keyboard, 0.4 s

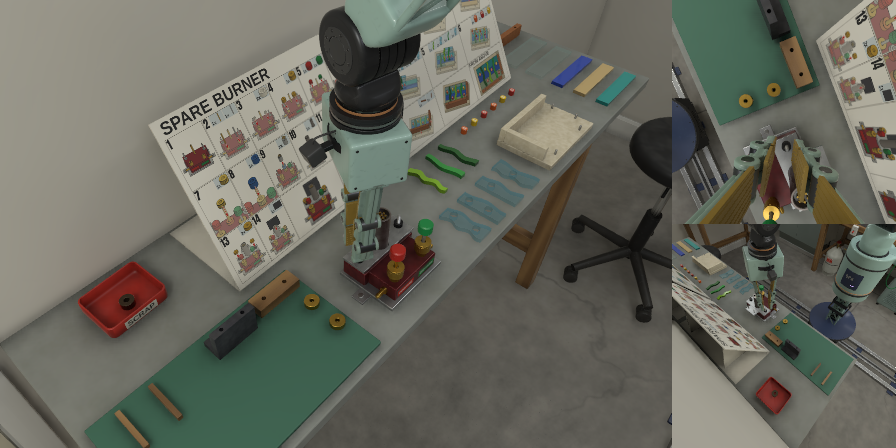R 37 651 580, 0 100 1, -31 -1 95, 25. Camera 753, 0 73 69, 100 0 0

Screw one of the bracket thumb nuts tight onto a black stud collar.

> a16 f10 s45 q11 z9
